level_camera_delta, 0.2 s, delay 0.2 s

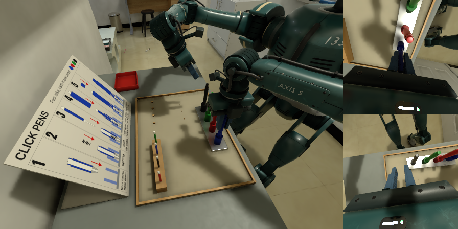R 75 325 532, 51 85 14, 25 1 -97, 20. L 149 389 327, -1 100 -1, 99 1 17, 13. Base. Camera 503, -2 72 70, 100 3 0

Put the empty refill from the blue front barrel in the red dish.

R500500500 L499486500501457500495
